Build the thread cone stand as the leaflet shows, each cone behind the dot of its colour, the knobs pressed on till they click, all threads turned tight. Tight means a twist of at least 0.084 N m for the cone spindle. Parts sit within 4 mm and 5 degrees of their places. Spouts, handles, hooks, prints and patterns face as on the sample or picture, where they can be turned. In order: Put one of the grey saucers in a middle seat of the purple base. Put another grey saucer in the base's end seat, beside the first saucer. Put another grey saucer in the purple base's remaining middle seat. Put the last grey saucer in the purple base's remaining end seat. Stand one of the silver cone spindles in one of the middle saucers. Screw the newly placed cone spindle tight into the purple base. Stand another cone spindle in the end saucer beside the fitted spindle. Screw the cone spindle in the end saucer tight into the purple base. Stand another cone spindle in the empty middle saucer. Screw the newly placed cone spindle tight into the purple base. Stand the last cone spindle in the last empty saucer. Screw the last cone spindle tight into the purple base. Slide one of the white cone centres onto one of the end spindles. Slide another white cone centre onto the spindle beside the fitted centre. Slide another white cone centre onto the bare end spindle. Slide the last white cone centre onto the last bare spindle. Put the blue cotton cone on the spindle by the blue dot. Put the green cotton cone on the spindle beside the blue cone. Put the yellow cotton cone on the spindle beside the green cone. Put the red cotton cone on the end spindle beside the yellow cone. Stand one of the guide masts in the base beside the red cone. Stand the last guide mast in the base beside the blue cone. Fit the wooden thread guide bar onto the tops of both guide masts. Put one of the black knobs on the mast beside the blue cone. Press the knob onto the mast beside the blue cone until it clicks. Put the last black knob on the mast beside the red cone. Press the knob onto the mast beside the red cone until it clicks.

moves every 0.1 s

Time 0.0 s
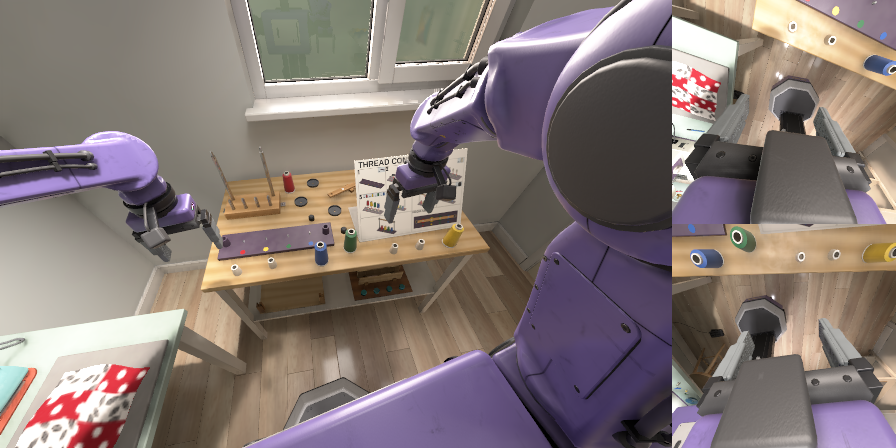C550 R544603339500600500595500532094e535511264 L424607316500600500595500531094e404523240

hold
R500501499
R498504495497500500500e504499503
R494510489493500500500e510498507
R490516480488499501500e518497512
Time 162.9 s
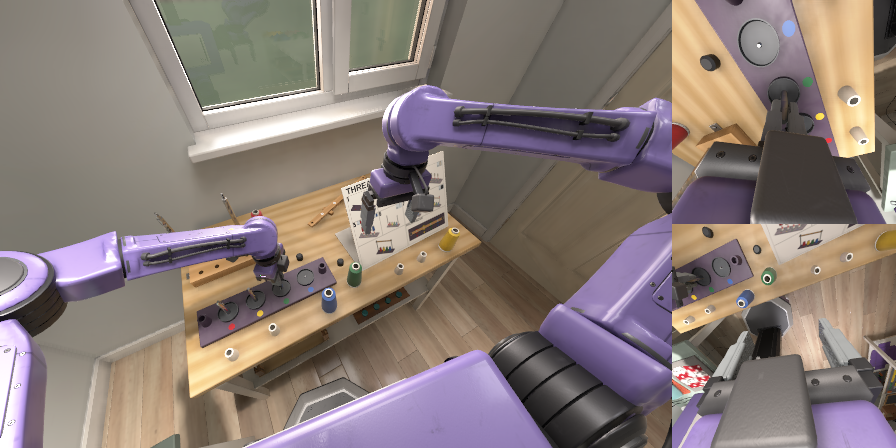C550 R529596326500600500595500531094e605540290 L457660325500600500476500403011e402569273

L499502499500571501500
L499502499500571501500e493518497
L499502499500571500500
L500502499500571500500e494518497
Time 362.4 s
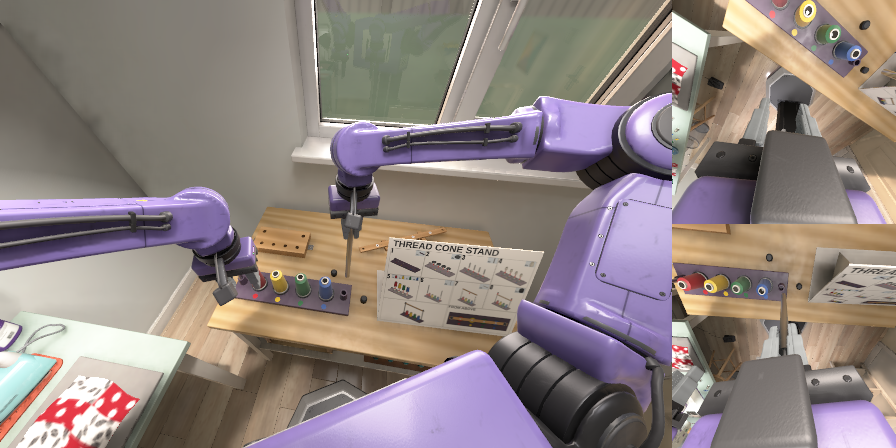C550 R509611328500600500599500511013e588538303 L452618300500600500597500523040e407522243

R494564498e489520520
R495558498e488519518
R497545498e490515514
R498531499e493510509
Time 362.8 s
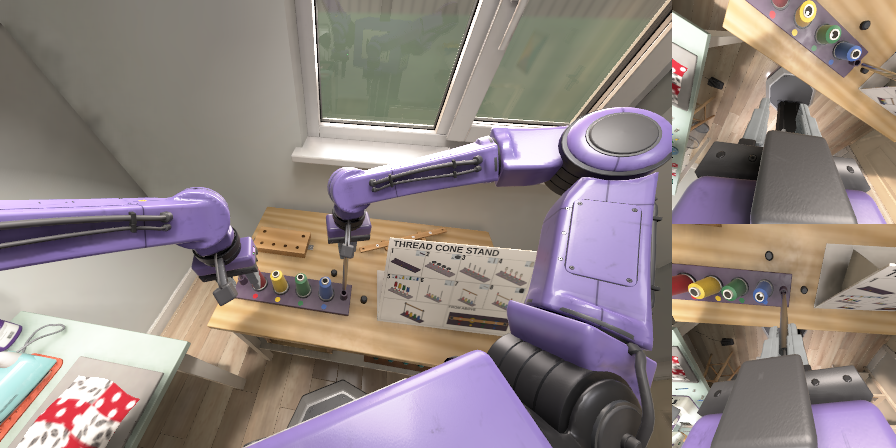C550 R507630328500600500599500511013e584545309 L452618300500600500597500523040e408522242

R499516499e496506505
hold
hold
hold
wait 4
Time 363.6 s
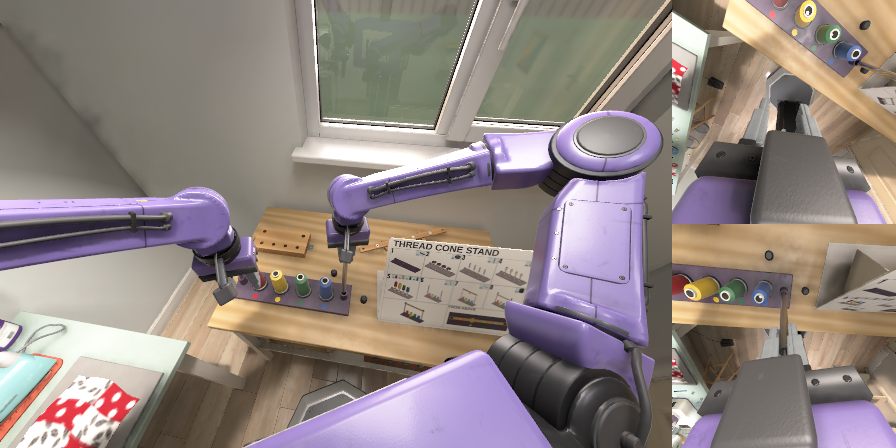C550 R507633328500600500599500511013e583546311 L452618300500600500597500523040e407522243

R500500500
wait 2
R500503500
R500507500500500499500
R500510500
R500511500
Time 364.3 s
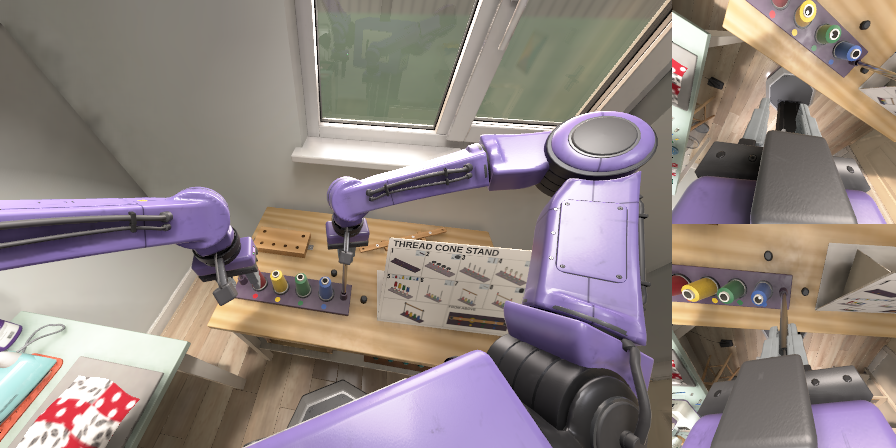C550 R507634328500600500599500511013e582547312 L452618300500600500597500523040e407522243

R500511500
R500509500
R500506500
hold
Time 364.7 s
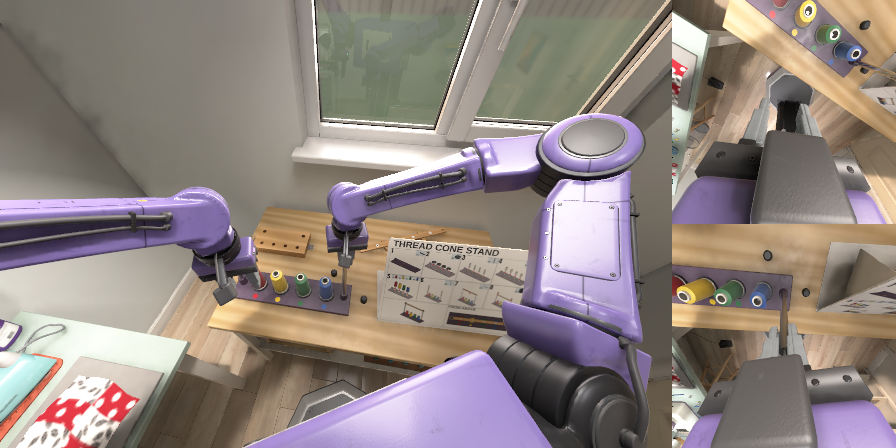C550 R507638328500600500599500511013e582548312 L452618300500600500597500523040e407522243

hold
hold
R500503500
R500507500
R500514500e498509505
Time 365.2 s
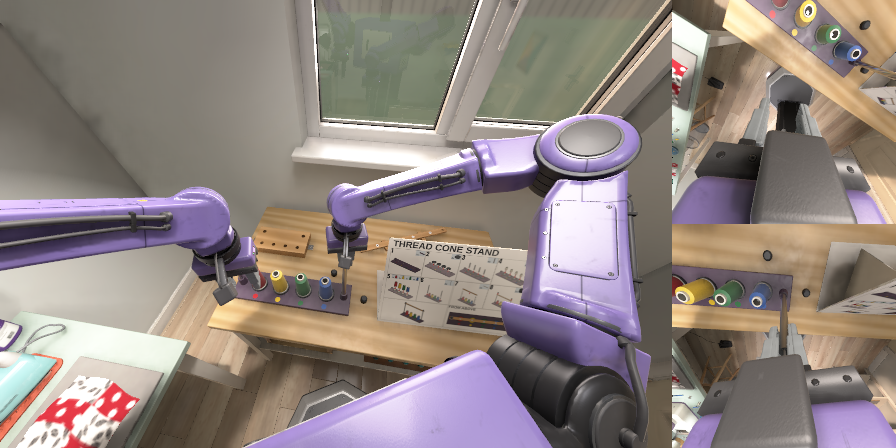C550 R507639328500600500599500511013e581548313 L452618300500600500597500523040e407522243

R500517500
R500516500
R501513500
hold
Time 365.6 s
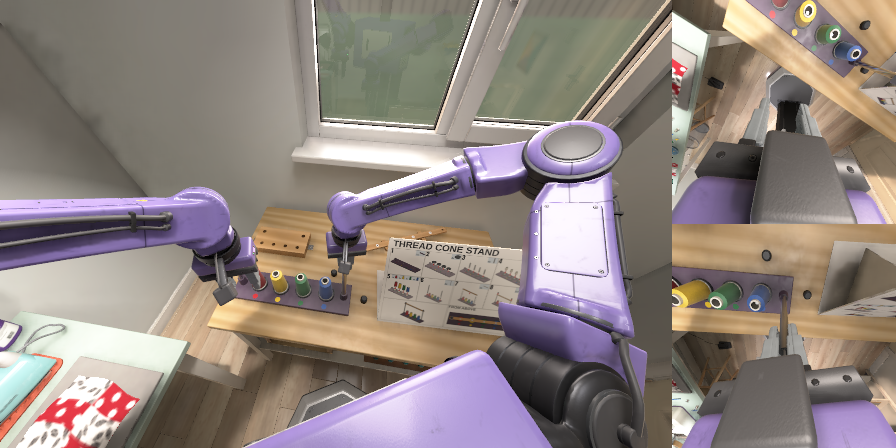C550 R507644328501600500599500511013e580551314 L452618300500600500597500523040e407522242

R500503499500500500519
hold
hold
R500500500
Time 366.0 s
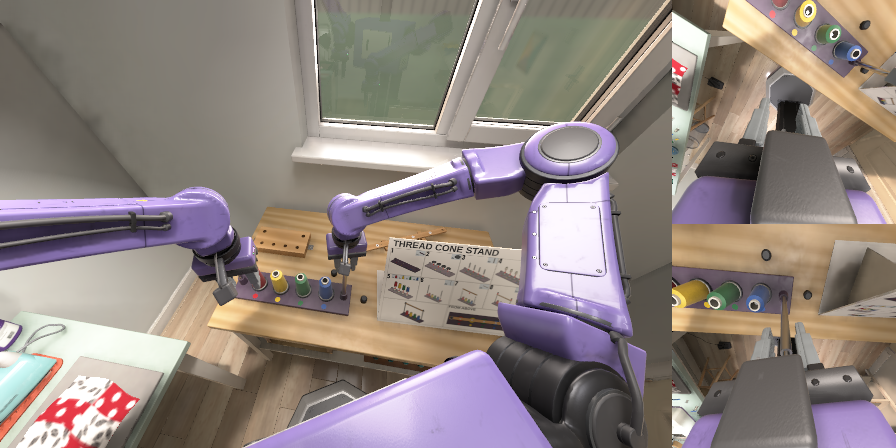C550 R507645328500600500599500511032e580551315 L452618300500600500597500523040e407522243

hold
hold
hold
R500499500 L499500500
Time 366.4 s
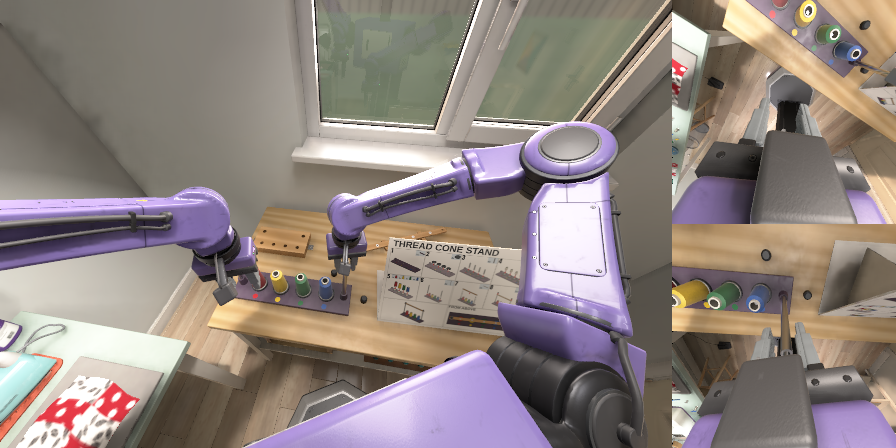C550 R507645328501600500599499511032e580551315 L452618300500600500597500523040e407522243

R500493500 L494500499
R500485500 L487500498
R500471500 L473500495
R500459500e510484488 L459500493
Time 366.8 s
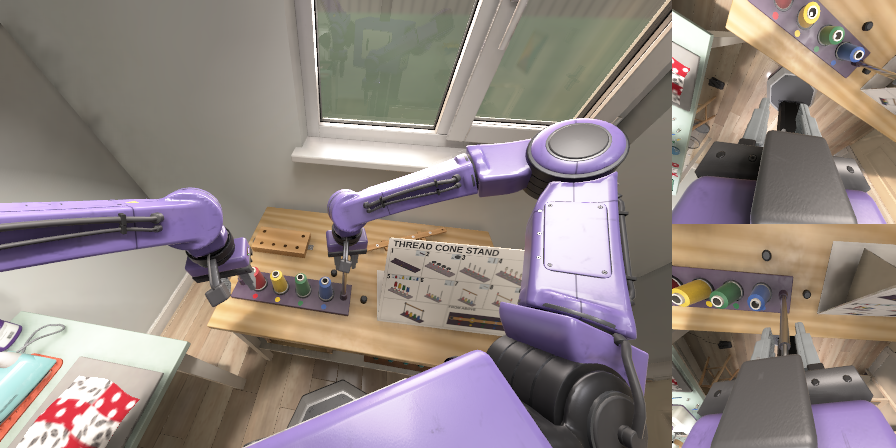C550 R507641328500600500599500511032e581549313 L448618300500600500597500523040e405522240

R499453499e511484487 L449500491
R499456499500500500500 L447500491
R499467500 L456500493500500500500e473512475
R502479502500501500500 L467500495
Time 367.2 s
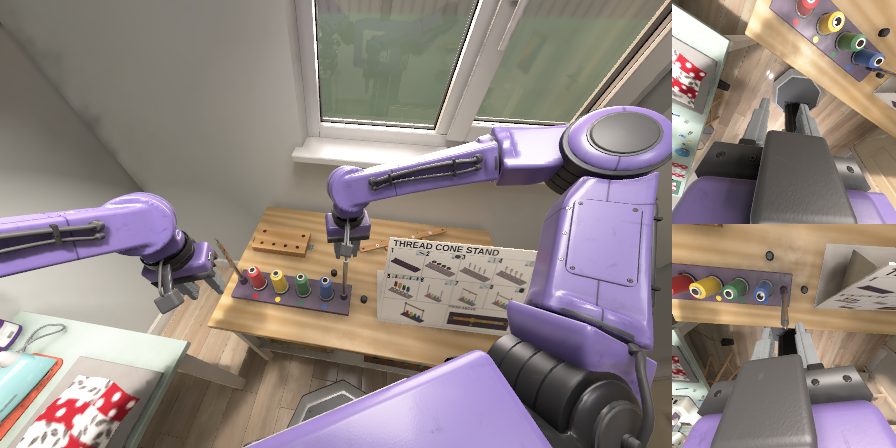C550 R507628328500600500599500511032e585544309 L434618298500600500597500523040e395525232

R510488509500506500500 L477500496
R520493519500512500518 L480500497
R533497531500520500500e522505492 L473501496
R543499540500526500500e526509491 L463503494
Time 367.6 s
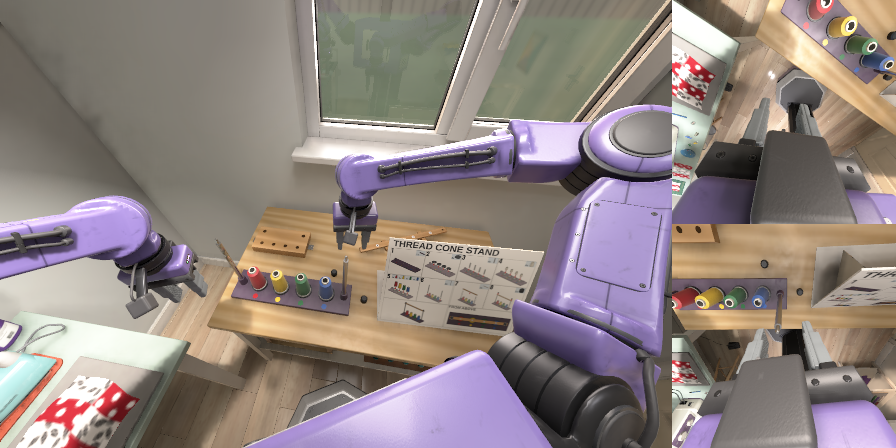C550 R512623333500600500600500500050e588543307 L424618296500600500597500523040e391528227

R549500547500530500500e527511490 L453506492
R551500549500531500500e523510490 L451508492
R552500550500532500500e519509492 L459507493
R553500550501532499500e514508494 L471505495
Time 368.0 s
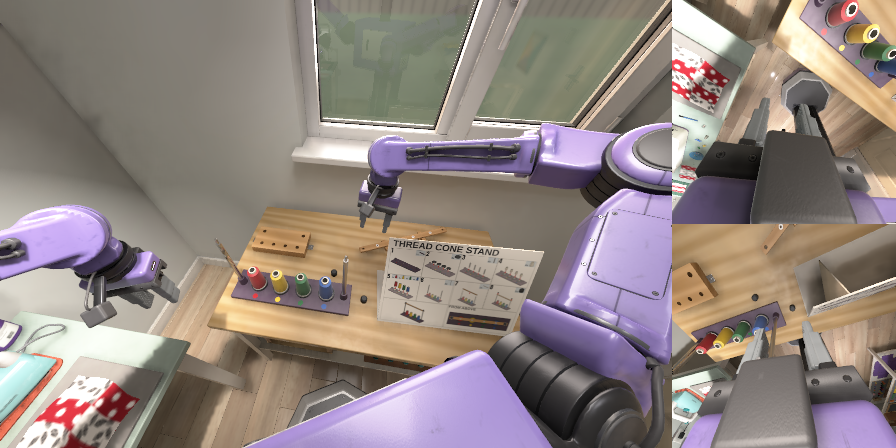C550 R529623349499600500594501465050e597547304 L409620294501600500597499523040e384534219

R553503550501532499500e510508497 L484503497
R553509549501532499500e505509501
R550519547500530499500e501511505
R546530544500528499500e497514510
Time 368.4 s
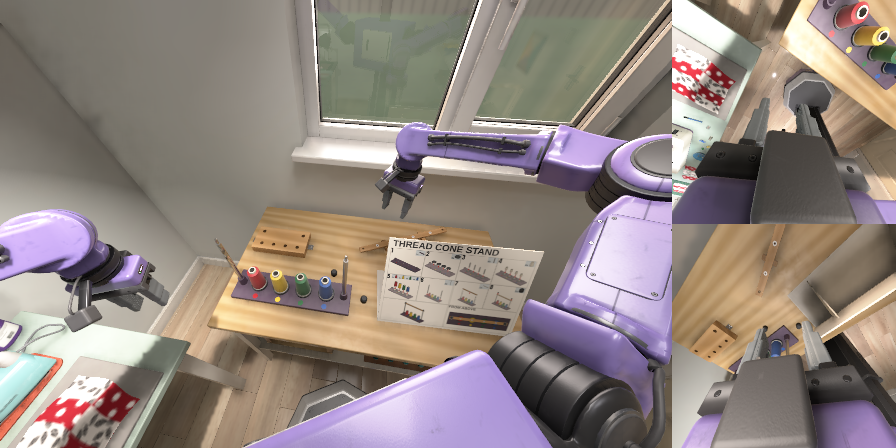C550 R546625365499600500575500434050e599550303 L405621293500600500597500523040e383535217

R540542539501524499500e494518514
R534552533501521499500e492521516
R528560527501517499500e490525517 L500500500
R524565523501515500500
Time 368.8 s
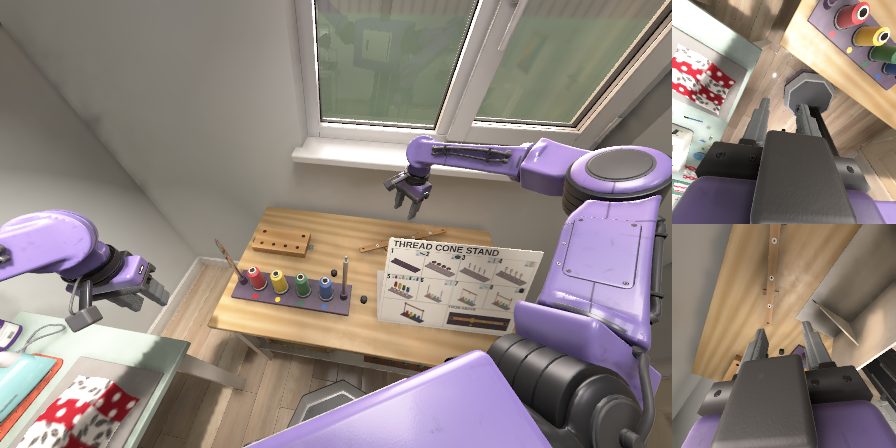C550 R559641377500600499555499416050e597557308 L405621293500600500597500523040e383535217

R521567520501513500500
R520567520501512500500
R520567520501512500500
R520567520501512500500e477544518
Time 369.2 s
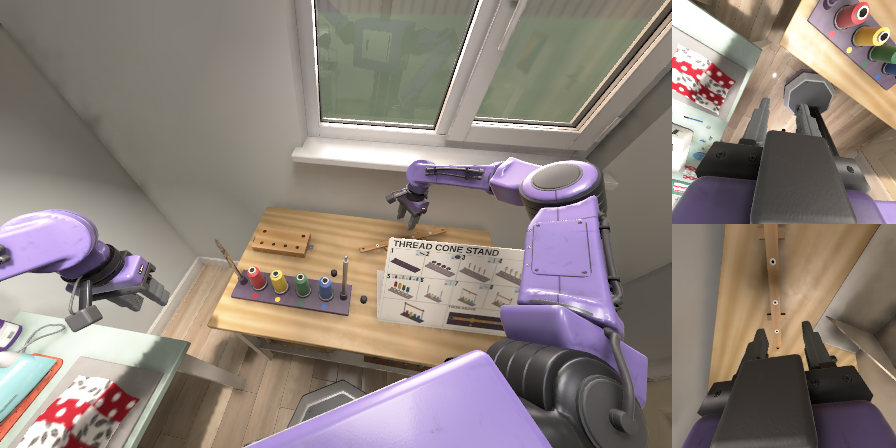C550 R566663384500600499542499409050e591567315 L405621293500600500597500523040e383535217

R519564518501512499500e478548515
R517559516501510500500
R513546513501508500500
R508532509501505500500
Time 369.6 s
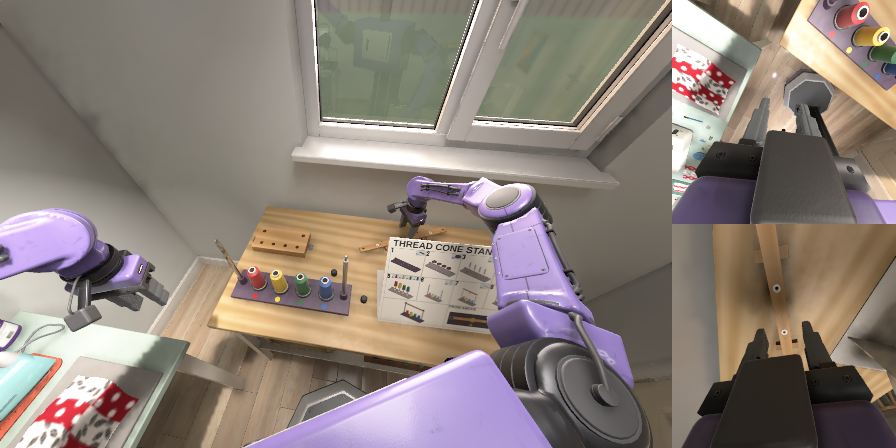C550 R572681389500600499531499405050e583583319 L405620293500600500597500523040e383535217

R503518505502503500500
hold
hold
R500501500500500500500
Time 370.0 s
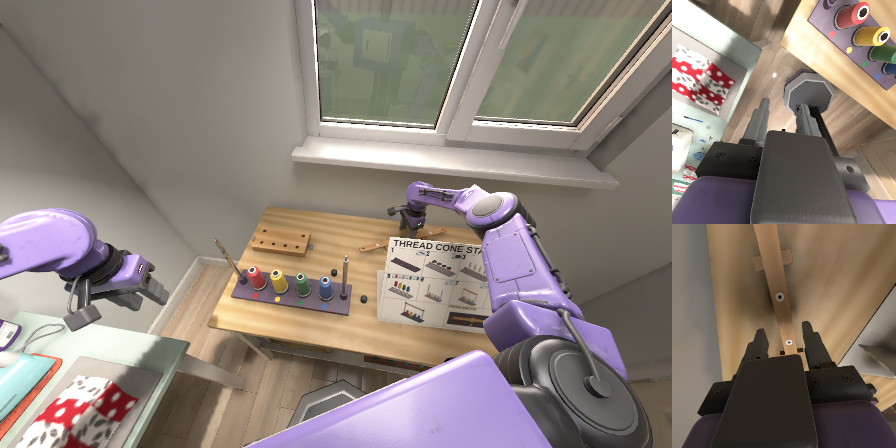C550 R573687390500600500527500404050e581587320 L405620293500600500597500523040e383535217

hold
hold
hold
R499499500
hold
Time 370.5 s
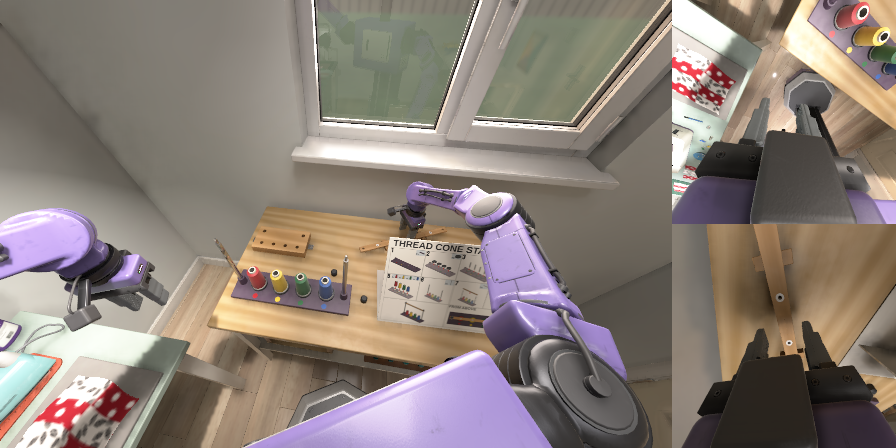C550 R573687391500600500527500404050e581587320 L405620293500600500597500523040e383535217

hold
R500500500
R500501500
R501505499
R501511499
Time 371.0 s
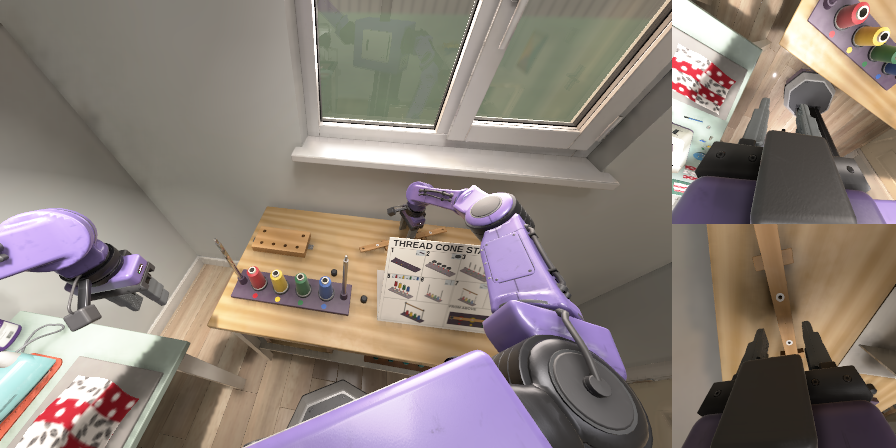C550 R573687391500600500527500404050e581587320 L405620293500600500597500523040e383535217

R501520499
R501528499
R501527500
R501522500
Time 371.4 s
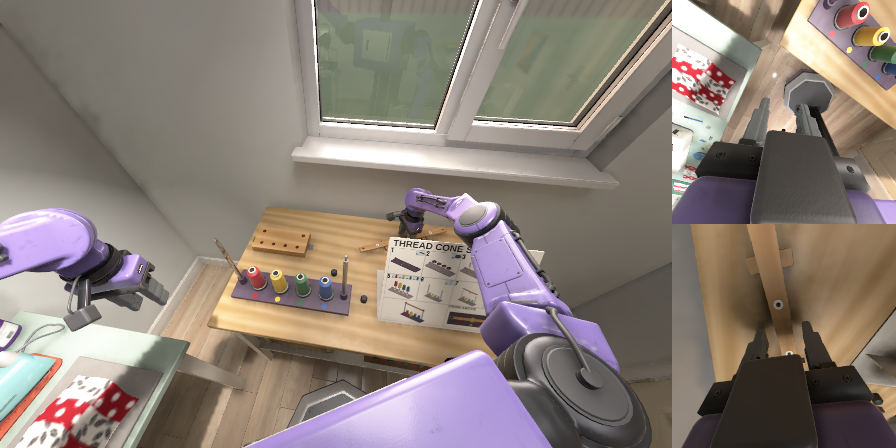C550 R573695390500600500527500404050e577595320 L405620293500600500597500523040e383535217

R500512500
hold
hold
hold
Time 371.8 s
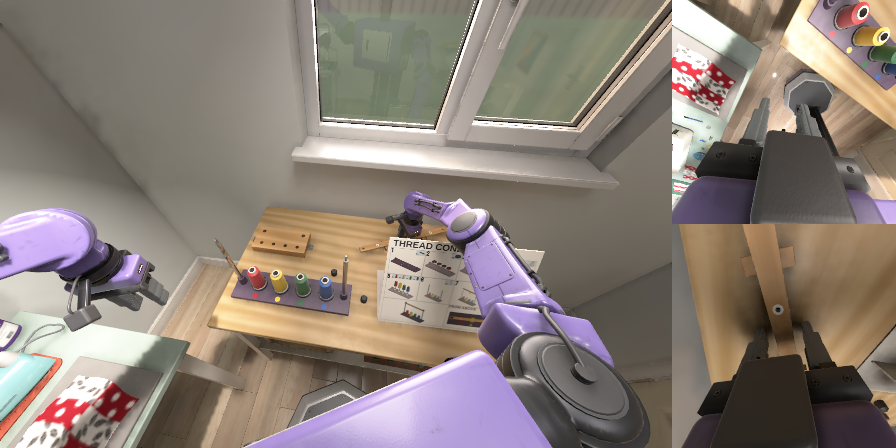C550 R573698390500600500527500404050e575598319 L405620293500600500597500523040e383535217

R501500500500500500460
R501500500500500500460
R500500500500500500460
R500500500500500500490
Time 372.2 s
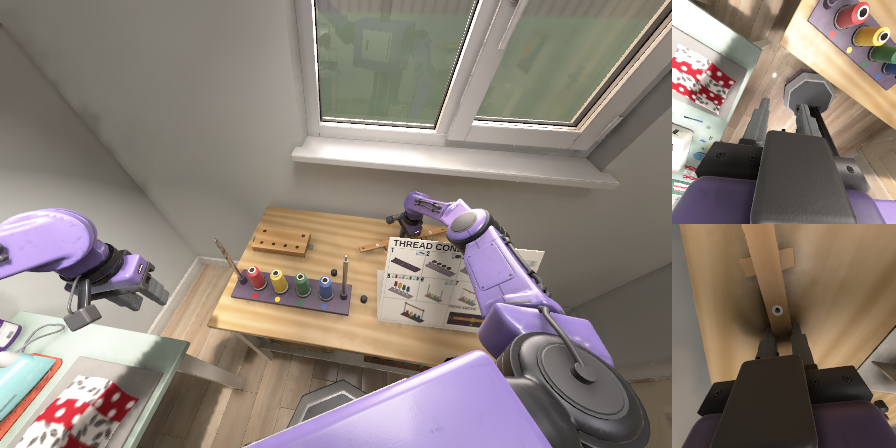C550 R574698390500600500527500404023e575598319 L405620293500600500597500523040e383535217

R500500500500500500490
R500500500500500500490
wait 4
R500494500
R499487499
R493474496500497500500
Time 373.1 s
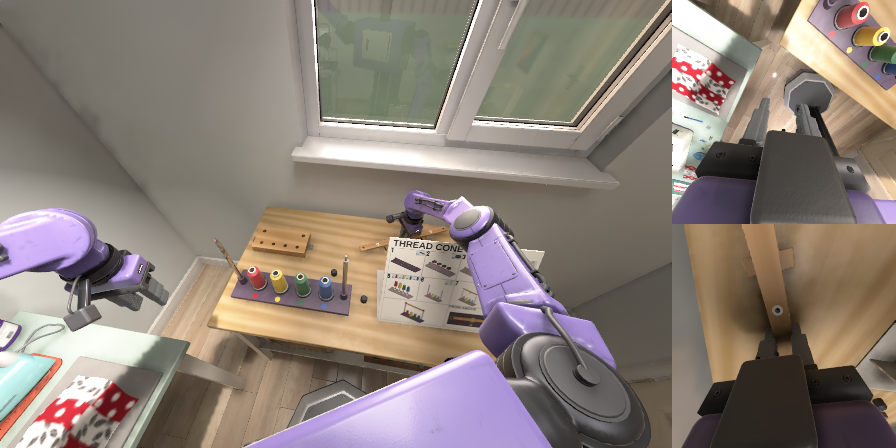C550 R573696390500600500527500404023e576596319 L405620293500600500597500523040e383535217

R484463491500494500500
R476454485500490500500e524449499
R469449481499488500500e522450494
R464447479499486500500e519454493
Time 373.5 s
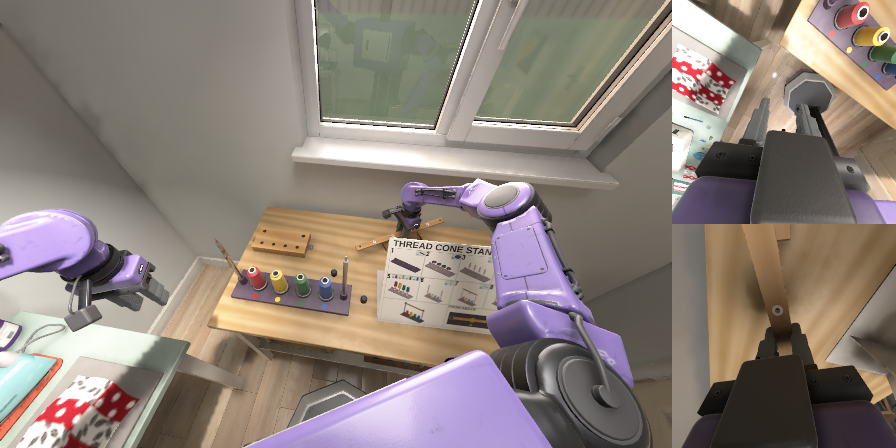C550 R565681386500600501538501407023e583580319 L405621293500600500597500523040e383535218

R462446479499486500500
R462446479499485500500
R462447479499485500500
R460448480499484500500
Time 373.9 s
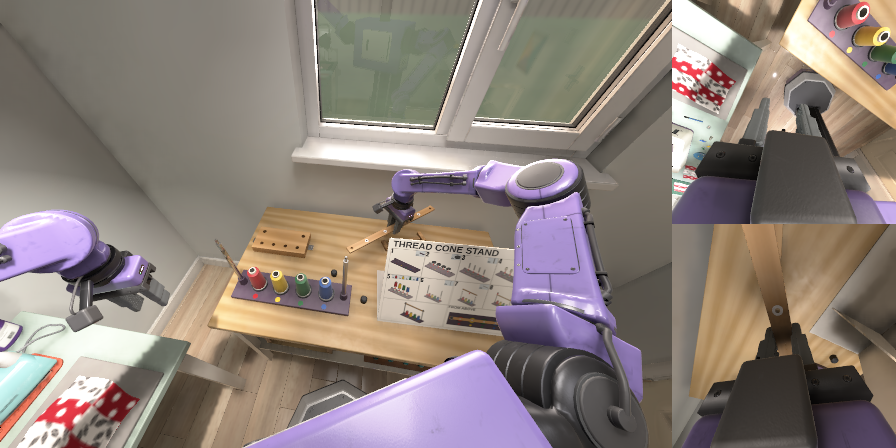C550 R553664379500600501553500415023e587567316 L405621293500600500597500523040e383535218

R456451481499484500500e497472494
R450457484499483500500e490479498
R444465487499481500500
R439474491500480500500
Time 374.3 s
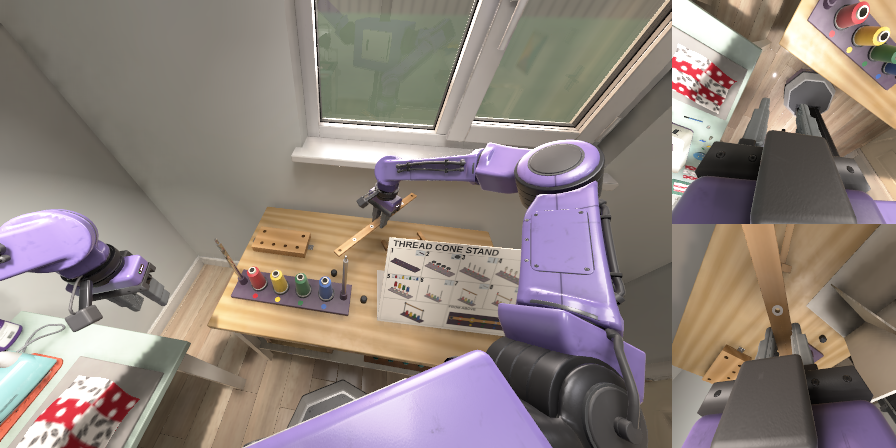C550 R536650374500600500569500428023e585558316 L405621293500600500597500523040e383535218

R436483494500479500500
R434490495500479500500e459500512
R433495493500479500500e458506512
R434499486500479501500
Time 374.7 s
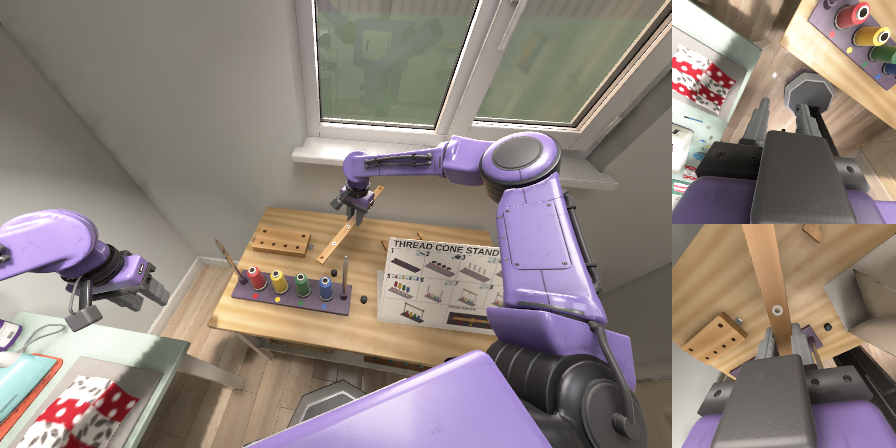C550 R514646372501600500585499447023e572557319 L405621293500600500597500523040e383535217

R437500478500478501500
R442500468500478501500
R448500459500478500500e475496500
R455499451500478500500e481495499
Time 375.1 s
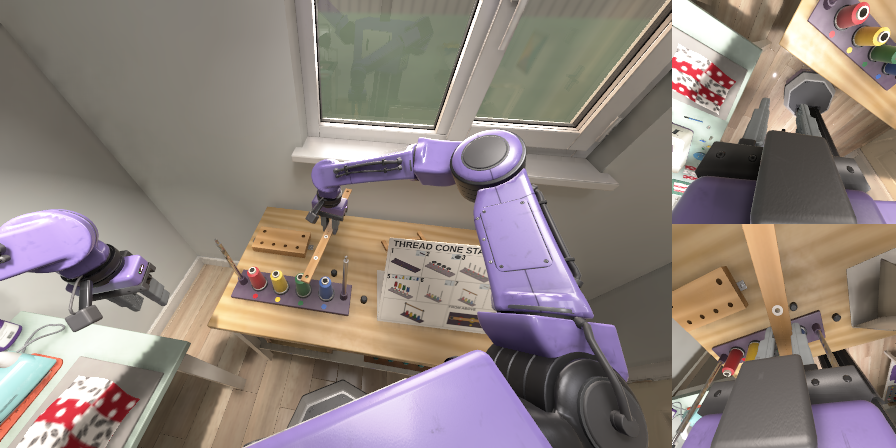C550 R495647361501600500595500470023e560557320 L405621293500600500597500523040e383535218

R460499447500479500500e485494498
R466499447500481501500
R470500451500483501500
R478500462499487500500
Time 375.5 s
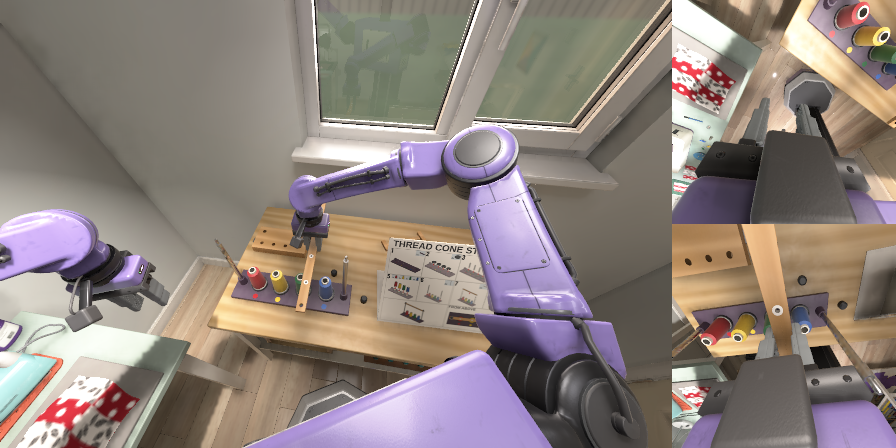C550 R484647346500600501599500490023e555554320 L405621293500600500597500523040e383535218

R485500474499491500500
R492499486
R497500494
hold
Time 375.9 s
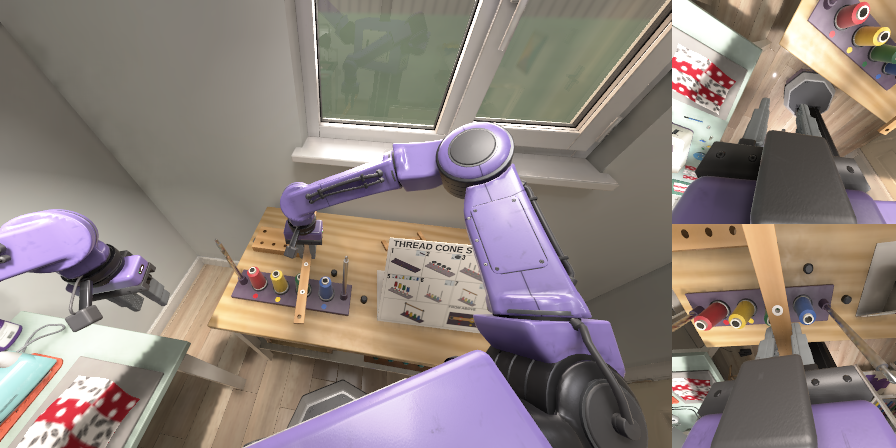C550 R480646339500600500600500498023e552553319 L405621293500600500597500523040e383535218

hold
hold
hold
B500500495
B500500481
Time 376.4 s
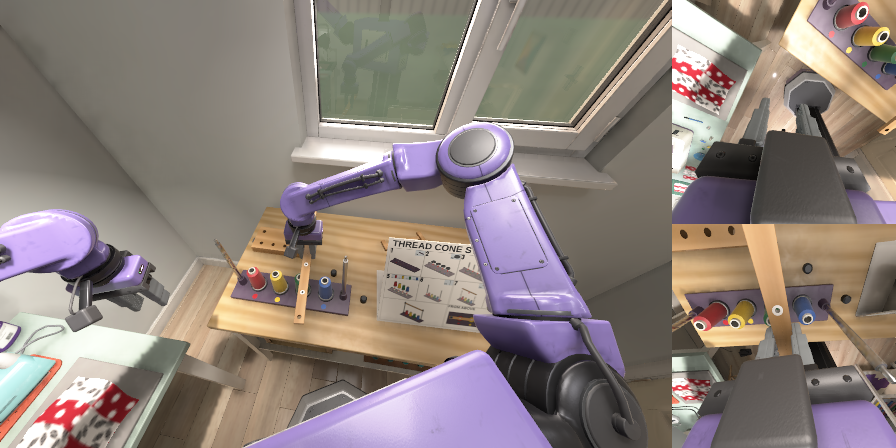C550 R480647339500600500600500498023e552553319 L405621293500600500597500523040e383535217

L501500501 B500500464
R502500501 B500500455
R503500501 L503499502 B500500459
B500500475
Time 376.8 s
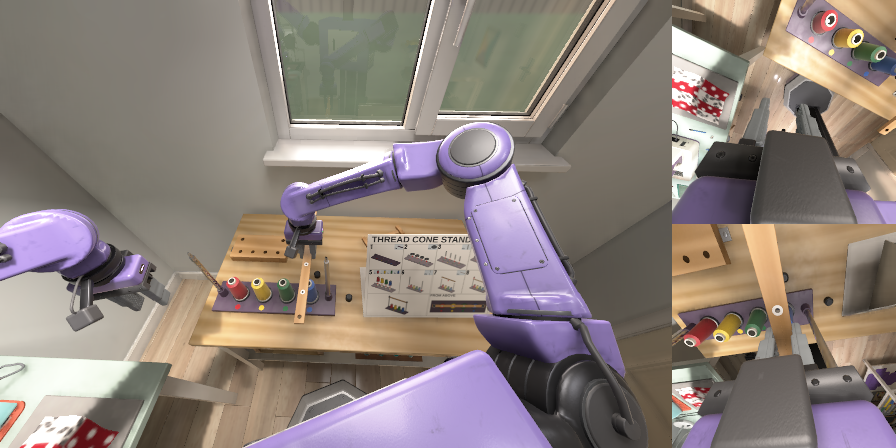C550 R480647339500600500600500497023e550553319 L405621293500600500597500523040e382535216

hold
R497499498 L497500497
hold
hold
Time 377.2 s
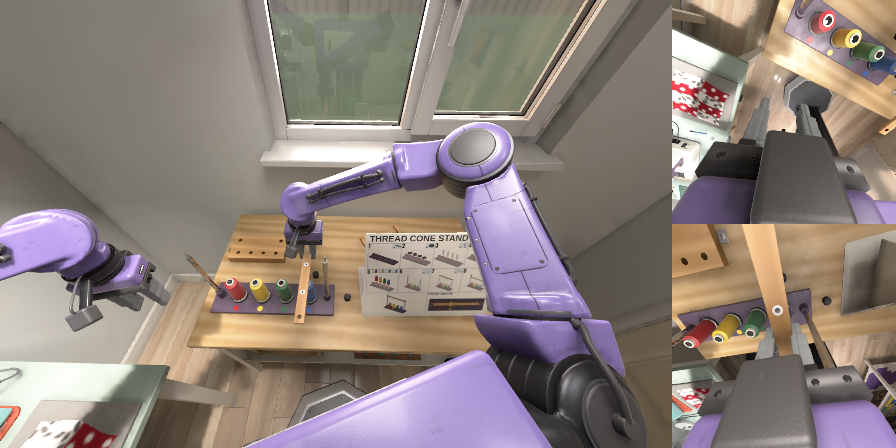C550 R480646339500600500600500498023e553553319 L405621293500600500597500523040e384535218

hold
hold
hold
R499499499
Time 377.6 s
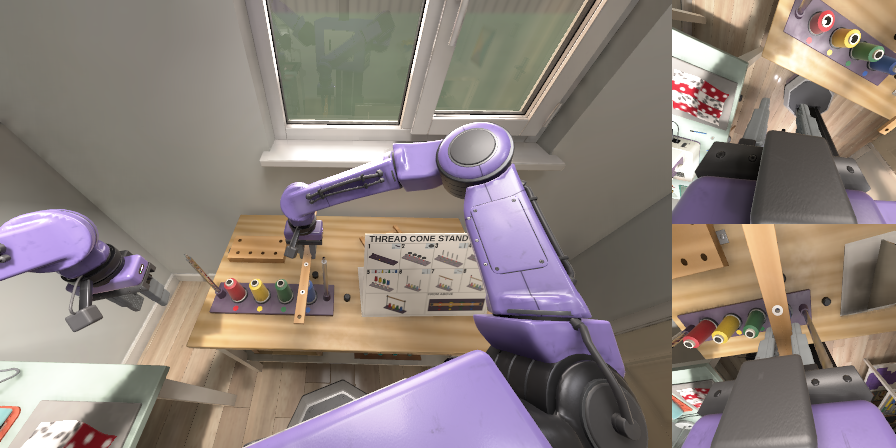C550 R480647339500600500600500498023e552553319 L405621293500600500597500523040e383535217

hold
hold
hold
R500499500
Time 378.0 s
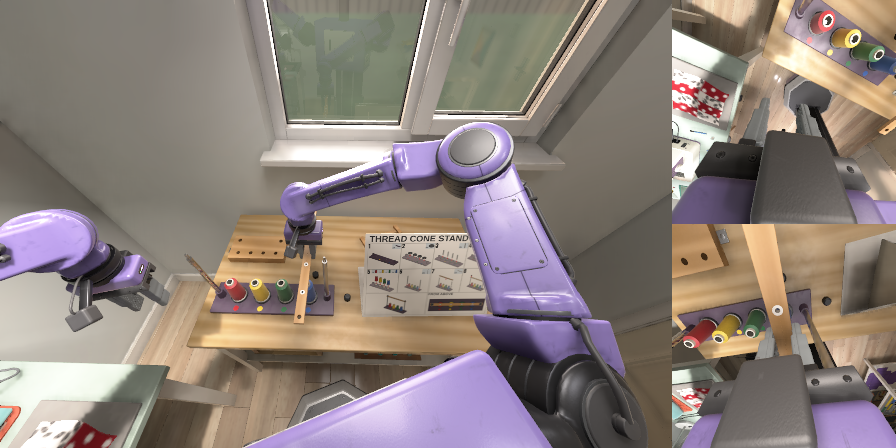C550 R480646339500600500600500497023e552553319 L405621293500600500597500523040e383535218

R498496499500496500500
R493490498500491500500
R487481495500482500500
R480473493500474500500
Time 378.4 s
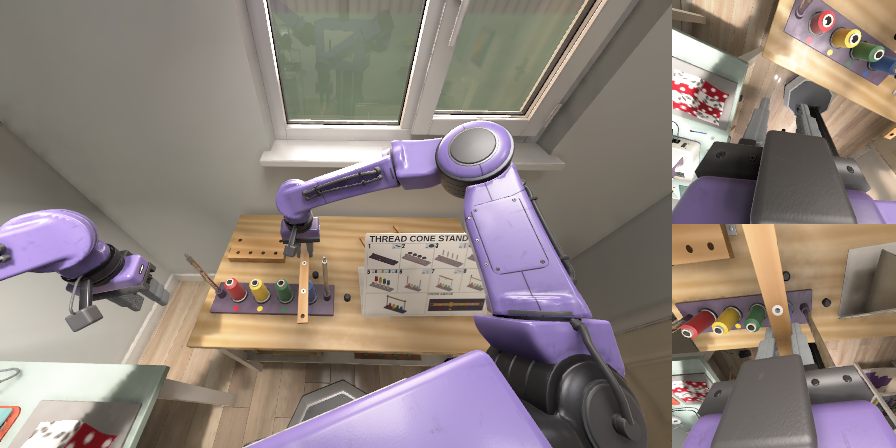C550 R477643338500600500599500510023e551553319 L405621293500600500597500523040e383535218

R474468491500466500500e489500499
R470468490500460500500e486503499
R468472490500457500500e483507500
R468477489500456500500e479507499
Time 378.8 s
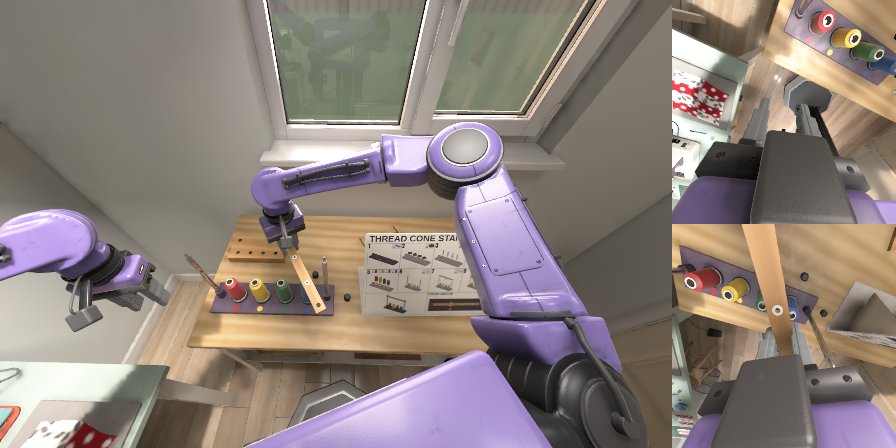C550 R467632335500600500584500554023e547553318 L405621293500600500597500523040e383535218

R467483489500456500500e477510499
R467489489500456500500e475514499
R467494489500456500500
R468497489500456501500
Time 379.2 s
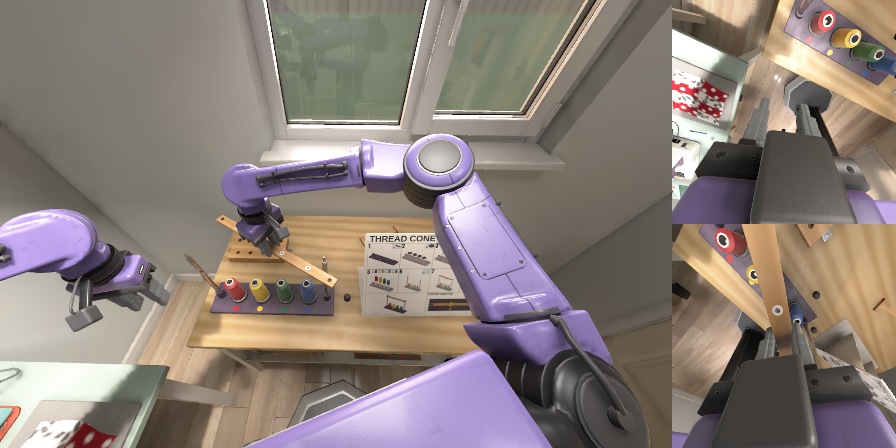C550 R456629331501600500547500588023e539557318 L405621293500600500597500523040e383535218

R470499490500459501500
R473500491500464501500e478515496
R480500493500472500500e482514497
R486500495500481500500
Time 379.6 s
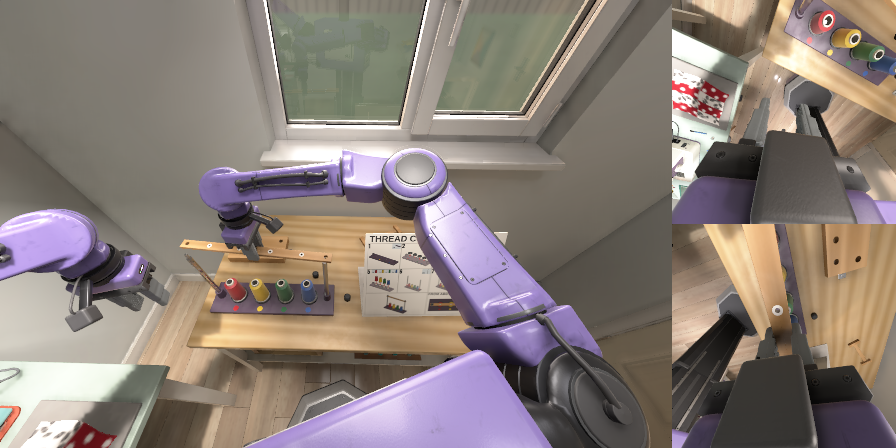C550 R449629329500600500512500599023e531562317 L405621293500600500597500523040e383535218

R493499497500490500500
R497500499
hold
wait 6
R500504500
